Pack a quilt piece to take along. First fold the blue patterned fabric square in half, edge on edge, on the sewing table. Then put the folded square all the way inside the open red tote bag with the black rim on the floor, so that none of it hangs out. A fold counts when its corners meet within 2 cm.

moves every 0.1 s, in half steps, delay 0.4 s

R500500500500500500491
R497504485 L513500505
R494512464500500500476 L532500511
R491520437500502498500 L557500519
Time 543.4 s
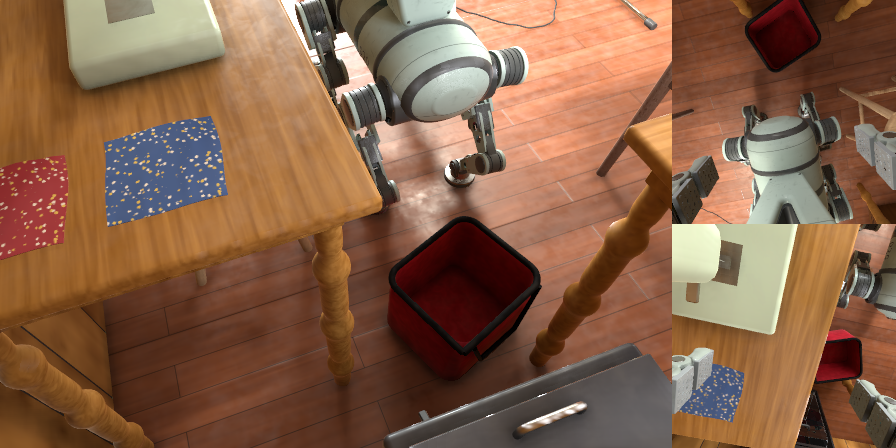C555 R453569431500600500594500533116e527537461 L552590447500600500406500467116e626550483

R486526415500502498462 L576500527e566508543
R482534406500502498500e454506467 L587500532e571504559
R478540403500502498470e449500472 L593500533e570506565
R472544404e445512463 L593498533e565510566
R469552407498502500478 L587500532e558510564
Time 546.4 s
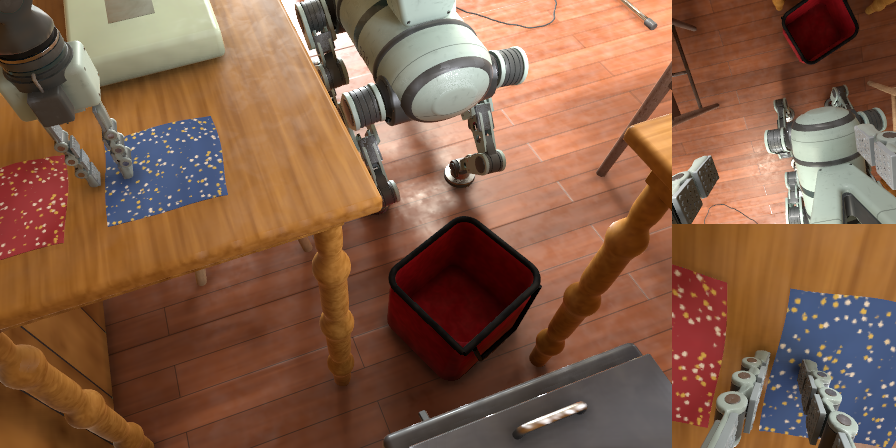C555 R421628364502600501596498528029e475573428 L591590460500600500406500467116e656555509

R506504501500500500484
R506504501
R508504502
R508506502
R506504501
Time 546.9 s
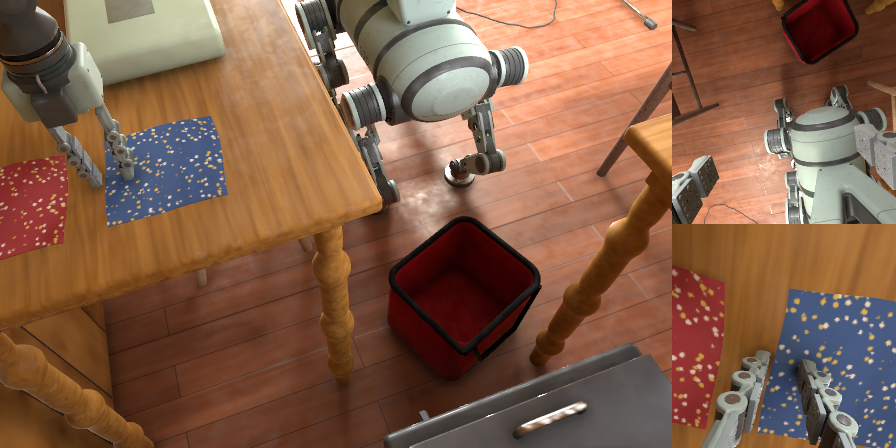C555 R421628364502600500596498528029e476573428 L591590460500600500406500467116e656555509

hold
hold
R500504500500500500493
R502504498500500500493
R500504498500500500493
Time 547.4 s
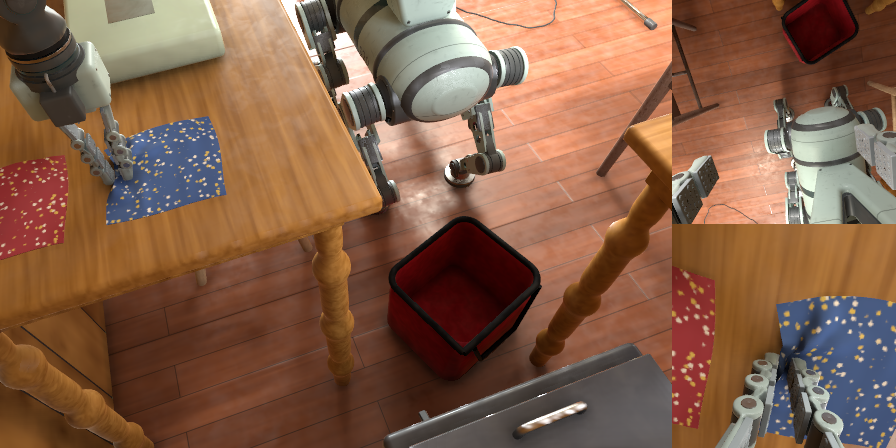C555 R423628365502600500596498528013e479572428 L591590460500600500406500467116e656555509

R500504500
hold
hold
R500504500500500500495
hold
hold
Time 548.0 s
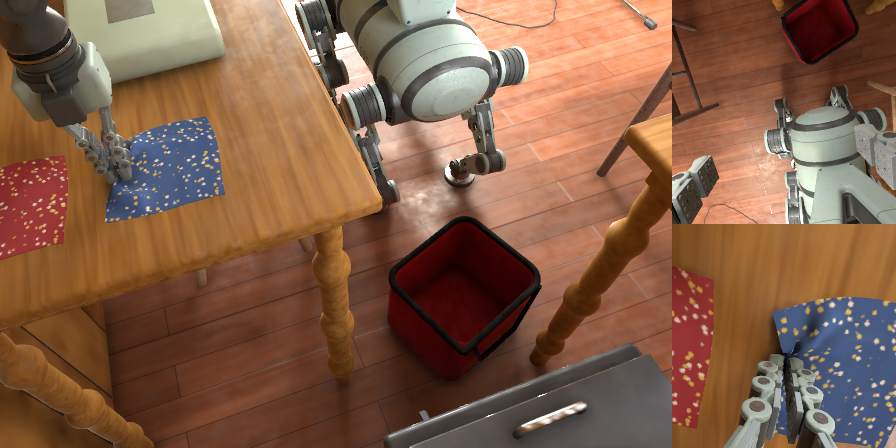C555 R423628365502600500596498528003e479572428 L591590460500600500406500467116e656555509

hold
hold
hold
hold
hold
hold
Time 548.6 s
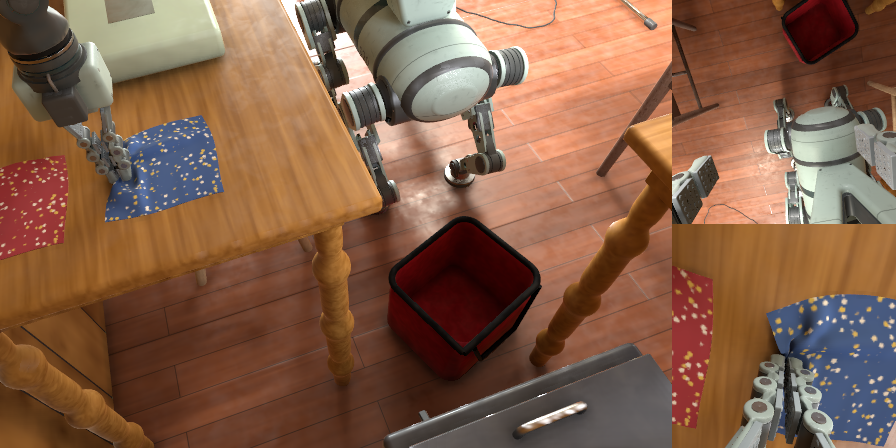C555 R423629365502600500596499528002e480572428 L591590460500600500406500467116e656555509

R498504500e504522493
Re503542486
Re505546487
Re501558484
Re497554487
Re493544492
Re491542494
Re487544495
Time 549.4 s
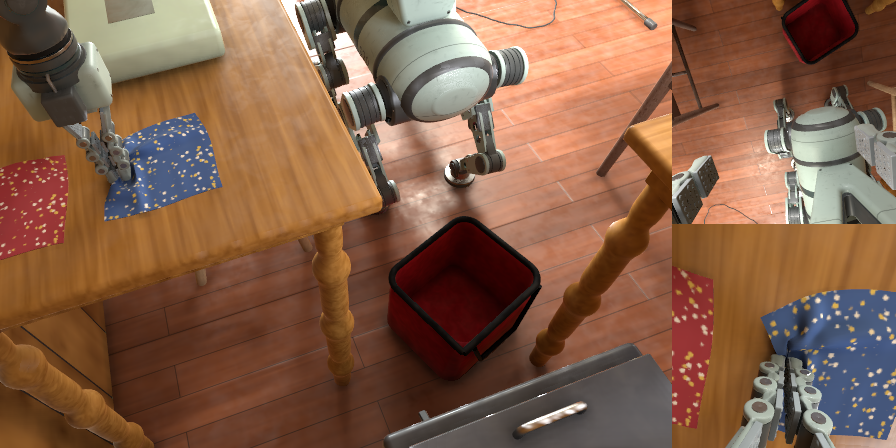C555 R423629365502600500596498528001e481578426 L591590460500600500406500467116e656555509

R504498499500500502500e495536495
R516484503497500514500e544524495
R527470508492500525500e589510495
R537460510491500531500e606504501
R536462512493500533500e605512509
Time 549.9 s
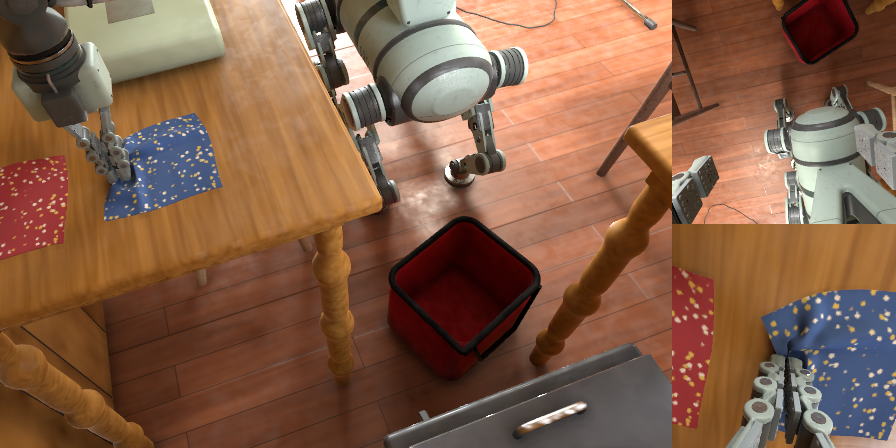C555 R423629365501600500596499528001e479591424 L591590460500600500406500467116e656555509

R532474511492500535500e595532513
R531482509492500535500
R529486508492502535500
R531490509490502535500
R531496509490500535500
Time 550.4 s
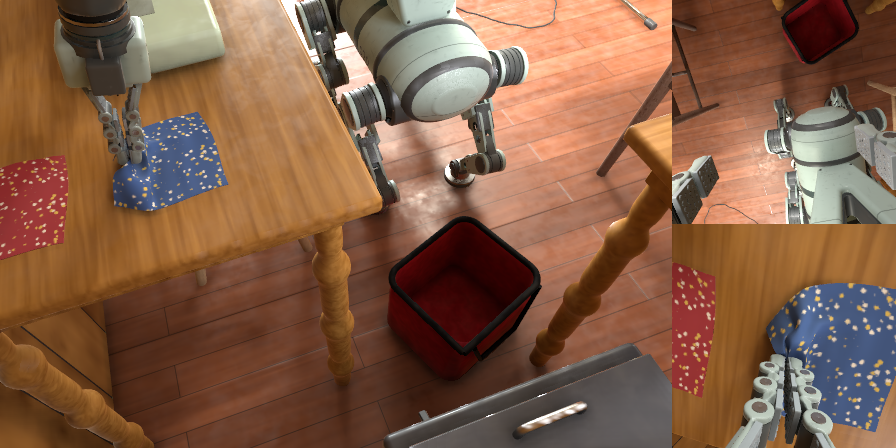C555 R430621367480598493594521527001e500595424 L591590460500600500406500467116e656555509

R531500509491500533500e550576532
R529504508491500533500
R529508508490500535500
R529510508490500535500
R529516508490502535500e520588547
